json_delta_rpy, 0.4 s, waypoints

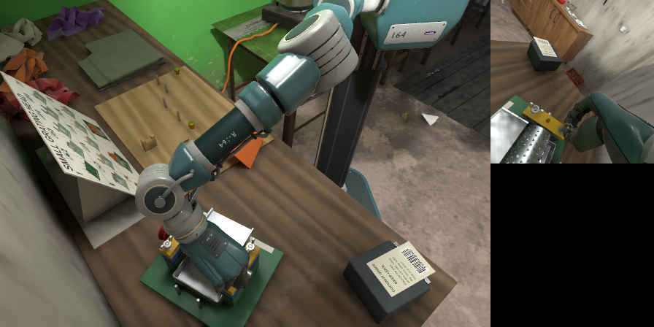R 587 -461 942, 5 -1 -100, 59 81 2, 7, tips 16 34 124, 23 55 126, 6 57 125, -10 43 56, -22 42 51. Base. Camera 837 -440 1556, -64 4 -77, 8 100 -2

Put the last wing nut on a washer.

{"arm": {"position": {"x": 0.3, "y": -0.3, "z": -7.7}, "rotation": {"roll": 0.3, "pitch": -0.1, "yaw": 0.7}, "grip": 0.00, "thumb": {"thumb_x": 1.2, "thumb_y": 9.3, "thumb_z": -2.7}, "index": {"index_x": -0.9, "index_y": -4.3, "index_z": -1.6}, "middle": {"middle_x": -0.4, "middle_y": -4.8, "middle_z": -1.8}, "ring": {"ring_x": -0.2, "ring_y": -0.1, "ring_z": -0.3}, "little": {"little_x": 0.4, "little_y": 0.0, "little_z": 0.0}}, "base": {"forward": 0.7, "left": -0.3, "turn_left": 0.0}}
